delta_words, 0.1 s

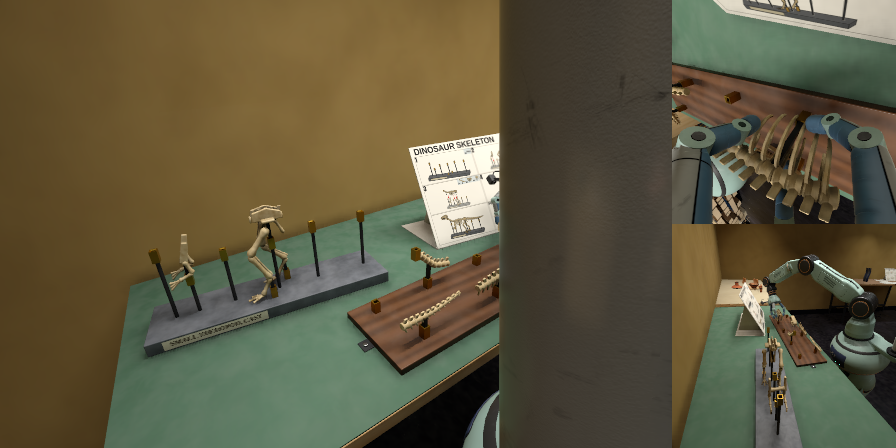R 426 341 713, -34 86 -38, 93 35 -4, 56, tips 0 -36 147, 30 17 146, -33 20 146. Base. Camera 408, -4 39 92, 100 9 0

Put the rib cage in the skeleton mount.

R left 3 up 24 near 1 tipaway 0 close 15t500510498i489498497m512489496 B500500500
